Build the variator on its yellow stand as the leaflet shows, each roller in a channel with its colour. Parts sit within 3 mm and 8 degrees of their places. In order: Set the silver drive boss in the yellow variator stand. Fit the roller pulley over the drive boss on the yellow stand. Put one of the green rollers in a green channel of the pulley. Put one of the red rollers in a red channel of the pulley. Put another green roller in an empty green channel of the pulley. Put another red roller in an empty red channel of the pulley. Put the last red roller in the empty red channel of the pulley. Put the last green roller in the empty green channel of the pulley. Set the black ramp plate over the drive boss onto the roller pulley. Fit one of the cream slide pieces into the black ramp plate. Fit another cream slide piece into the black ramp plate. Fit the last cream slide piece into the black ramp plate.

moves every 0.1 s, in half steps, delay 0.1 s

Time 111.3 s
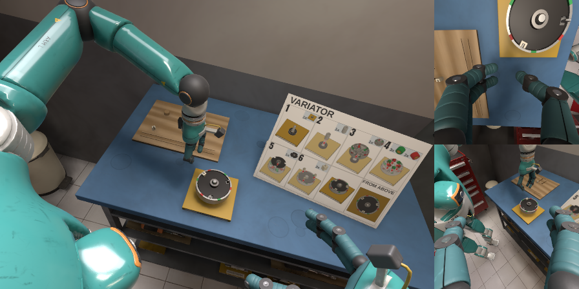C549 R541591277442551564576505565126t500425646i512574647m488574647e549607186 L503644366506600503473505404028t500523645i512478647m488478646e432567390

L434512581502516501500
L435512577500514500500
L433516579499514502500
L434516579501516502500
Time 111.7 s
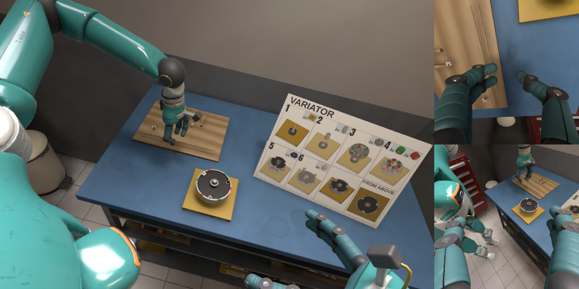C549 R541591277442551564576505565126t500425646i512574647m488574647e548607186 L488646383506600503462505408028t500523645i512478647m488478646e414566390

L434520579501516502500
L437522578500516500500
L437524576500516500500
L444530568502516501500
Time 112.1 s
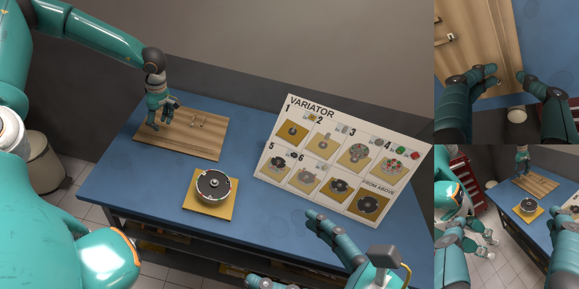C549 R541591277442551564576505565126t500425646i512574647m488574647e548607186 L473650401506600502451505413028t500523645i512478647m488478646e402565388

L464546542
L484554520
L496540505
L500518500500500500500
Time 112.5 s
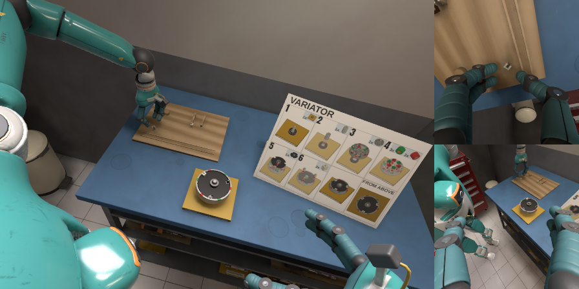C549 R541591277442551564576505565126t500425646i512574647m488574647e548607186 L464659411505600503445505417028t500523645i512478647m488478646e399567388

hold
L500500500
hold
hold
L500510500t500495500i500506500m500505500
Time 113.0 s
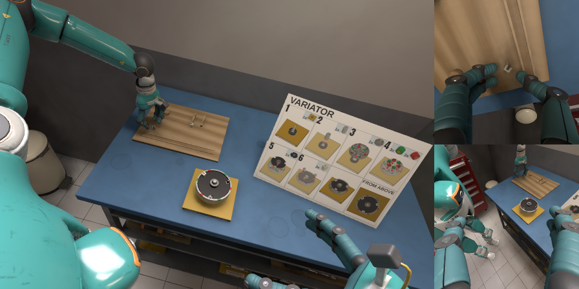C549 R541591277442551564576505565126t500425646i512574647m488574647e548607186 L464662411505600503445505417028t500523645i512478647m488478646e400567388

L500520500500498500500
L500518500
L500508500t500495500i500506500m500505500
Lt500495500i500506500m500505500
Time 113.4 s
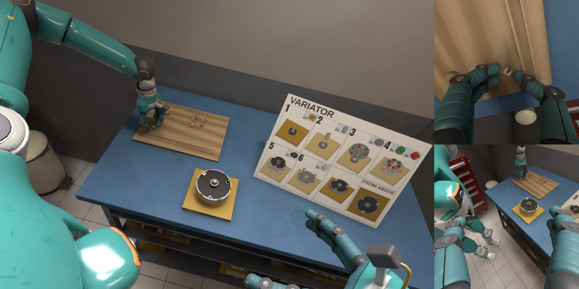C549 R541591277442551564576505565126t500425646i512574647m488574647e548607186 L464665411505600503446505416019t500519645i512483647m488482646e401568388

L498502499i500506500m500505500
Lt500495500i500506500m500505500
L500500500t500495500i500506500m500505500
Lt500498500i500503499m500505500
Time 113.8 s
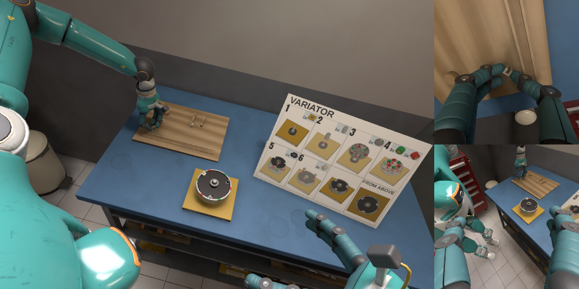C549 R541591277442551564576505565126t500425646i512574647m488574647e548607186 L464665411505600503446505416008t500514645i512489647m488488647e401568389

Lt500501500i500501499m500505500
Lm500505500
Lt500498499i500502499m500501500
Lt500494498i500505499m500501499
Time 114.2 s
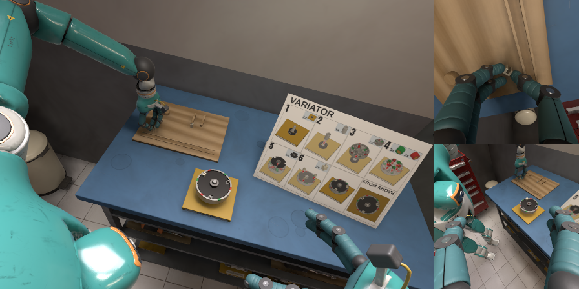C549 R541591277442551564576505565126t500425646i512574647m488574647e548607186 L464665411505600503446505416006t500515646i512489647m488493647e401568389

Lt500491497i500507498m500503498
Lt500490496i500509497m500505497
Lm500504498
Lt500493497i500510496
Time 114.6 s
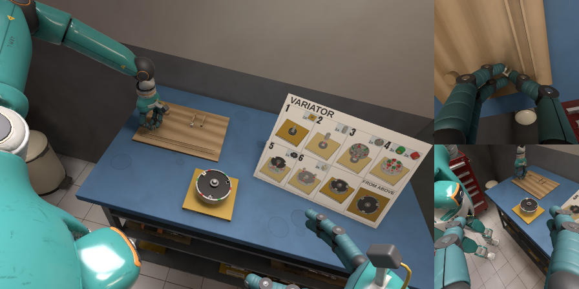C549 R541591277442551564576505565126t500425646i512574647m488574647e548607186 L464665411505600503446505416001t500511645i512489648m488496645e401568389

hold
hold
L500498500
L500490500
L505468495500496500500
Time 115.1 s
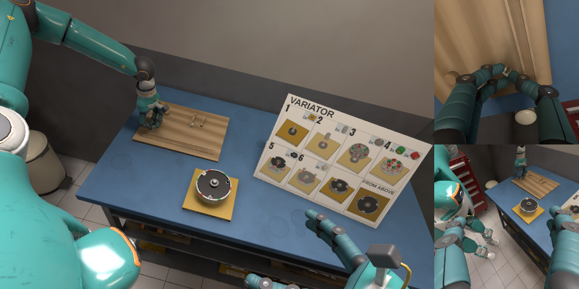C549 R541591277442551564576505565126t500425646i512574647m488574647e548607186 L464665411505600503445505416000t500511645i512489648m488498644e401568389

L513448489500490500500
L531448471500480500500
L548458453499470502500
Re502500501 L556464447499466502500e535496508
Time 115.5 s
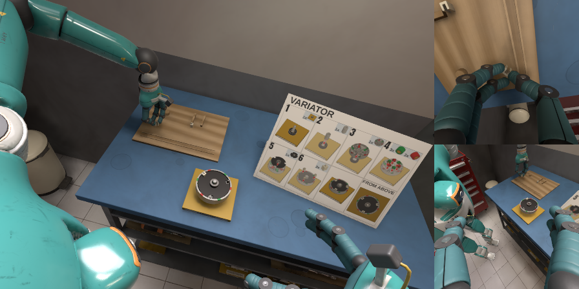C549 R541591277442551564576505565126t500425646i512574647m488574647e548607186 L469655406505600503455505411000t500511645i512489648m488498644e400566388

L558468448500464500500
L559470446500464500500
L557472445500464500500t500494498i500511495
L556474447500464500500
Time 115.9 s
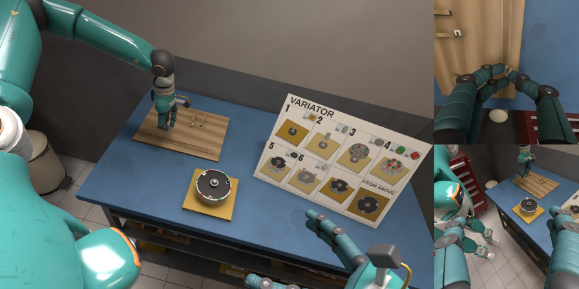C549 R541591277442551564576505565126t500425646i512574647m488574647e549607186 L482648395504600504481505402000t500511645i512489648m488498644e408566389

L558476448500464500500
L559480444500464500500
L559484446500464500500e566496500
L559486446500464500500e569496496
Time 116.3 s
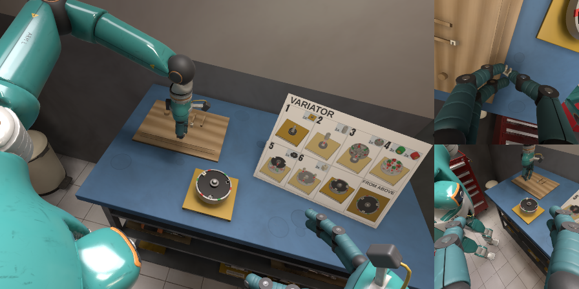C549 R541591277442551564576505565126t500425646i512574647m488574647e549607186 L495643383502600506507505400000t500511645i512490647m488498644e421567391

L559488446500462500500e572498493
L559494446500462500500e574500489
L557498445500464500500
L559500446498464499500
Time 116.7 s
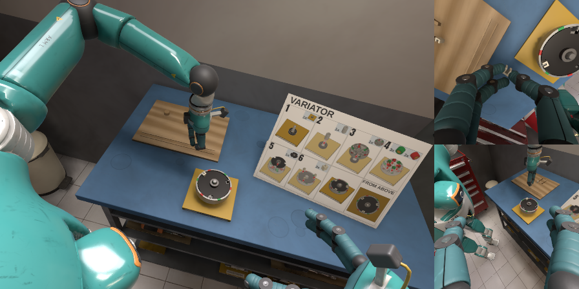C549 R541591277442551564576505565126t500425646i512574647m488574647e549607186 L508641371501600506535506406000t500511645i512490647m488498644e437566389

L559502444498464499500
L559502444500464500500
L562504442501464498500
L559508444501464498500
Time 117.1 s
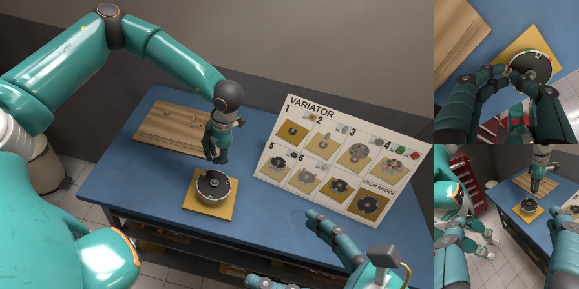C549 R541591277442551564576505565126t500425646i512574647m488574647e549607186 L521641359499600506559505419000t500511645i512490647m488498644e453567384

L556514449500466500500e568506463
L536528466500478500500
L517538482500490500500
L506530493
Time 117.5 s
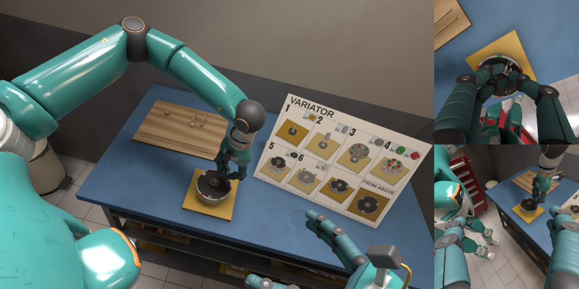C549 R541591277442551564576505565126t500425646i512574647m488574647e549607186 L531646349498600506574506433000t500511645i512490647m488498644e467569377

L502514499
L499504502
hold
hold
hold
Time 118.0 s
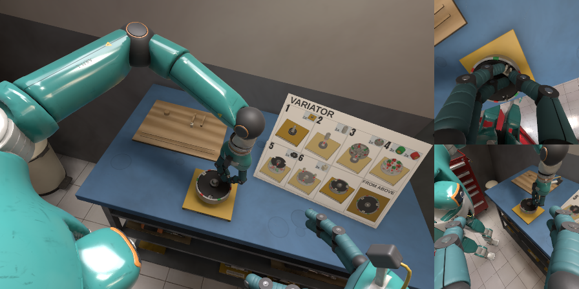C549 R541591277442551564576505565126t500425646i512574647m488574647e549607186 L532649349498600506574505433000t500511645i512490647m488498644e469572377

L501502498503496503500
L503504497507494506500
L502506499
L502506501
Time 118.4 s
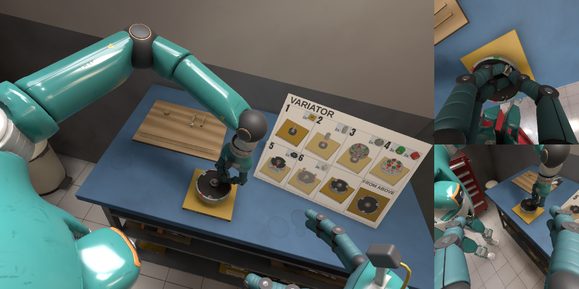C549 R541591277442551564576505565126t500425646i512574647m488574647e549607186 L532649349495600509576509435000t500511645i512490647m488498644e470572375

L500508500
L500510500
L500508500
L500506500
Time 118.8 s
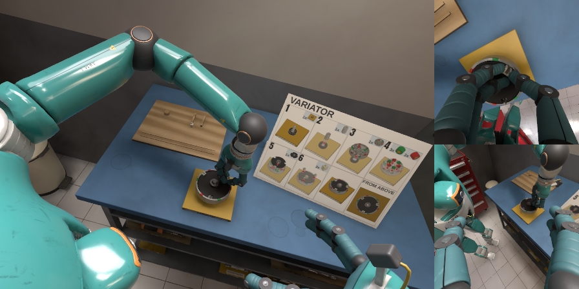C549 R541591277442551564576505565126t500425646i512574647m488574647e549607186 L532651349495600509576509435000t500511645i512490647m488498644e471573375

L500506500
hold
hold
L500500500
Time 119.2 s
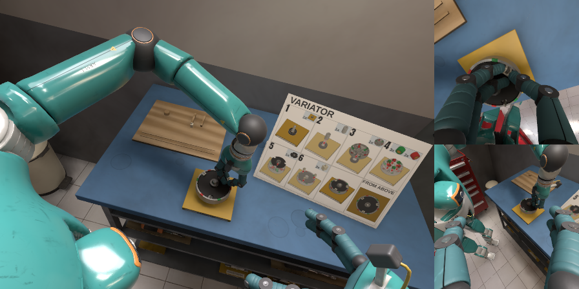C549 R541591277442551564576505565126t500425646i512574647m488574647e549607186 L532652349495600509576509435000t500511645i512490647m488498644e471573375

hold
hold
L500502500t500497499i500506498
Lt500499500i500501500
Lt500502500i500498500m500498500
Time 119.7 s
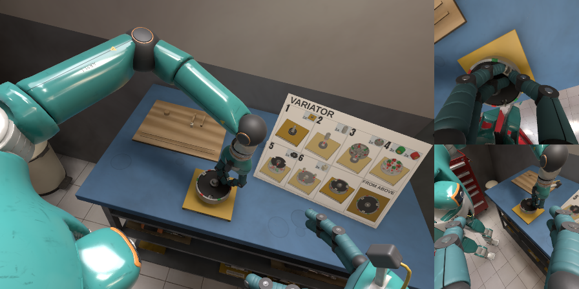C549 R541591277442551564576505565126t500425646i512574647m488574647e549607186 L532652349495600509576509435000t500511645i512490647m488498644e471573375

Lt500503500i500497499m500497500
Lt500505500i500497499m500495500
L500500500
L500492500
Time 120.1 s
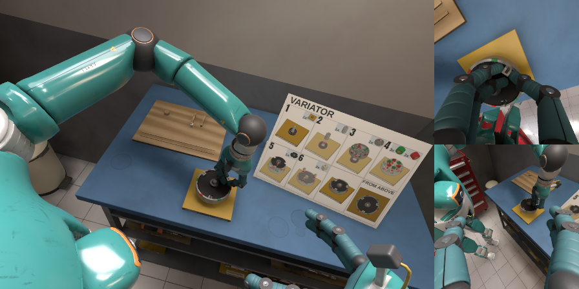C549 R541591277442551564576505565126t500425646i512574647m488574647e549607186 L532652349495600509576509435005t500513645i512487647m488495644e471573375

L500484500t500503500
L500476500502500501500t500500501m500496501
L500470500t500499500m500495502
L500474500m500494502
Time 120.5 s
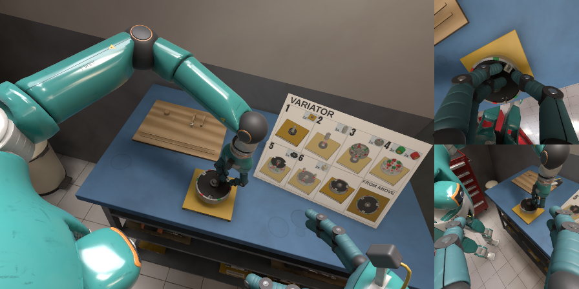C549 R541591277442551564576505565126t500425646i512574647m488574647e549607186 L532649349495599509576510435010t500516645i512485647m488492644e471572375

L500482500
Lm500497501
hold
hold
